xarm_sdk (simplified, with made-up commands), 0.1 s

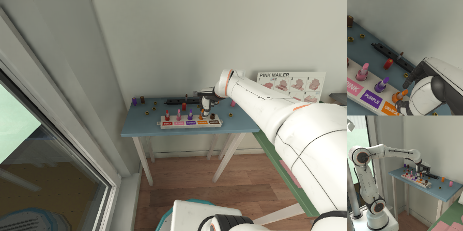R 561 75 67, 5 2 -100, 98 17 5, 21, tips 21 37 177, 22 97 178, 9 63 100, -14 57 89, -31 56 80. Base. Camera 23 168 515, 73 10 -67, 13 -99 0
arm.set_servo_cartesian([561.3, 75.2, 67.4, 177.2, -0.6, 100.1])
arm.set_gripper_position(133)
arm.move_thumb(20.9, 37.2, 176.8)
arm.move_index(21.6, 96.6, 178.2)
arm.move_middle(8.7, 63.1, 100.4)
arm.move_ring(-14.1, 57.0, 89.1)
arm.move_little(-31.0, 55.7, 80.5)
base.move(0.0, 0.0, 0.0)

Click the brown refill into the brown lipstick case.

arm.set_servo_cartesian([562.0, 75.1, 80.0, 177.2, -0.6, 100.0])
arm.set_gripper_position(130)
arm.move_thumb(20.9, 36.7, 176.7)
arm.move_index(20.9, 96.2, 178.2)
arm.move_middle(8.8, 62.7, 103.4)
arm.move_ring(-14.2, 57.3, 91.5)
arm.move_little(-29.9, 55.8, 82.0)
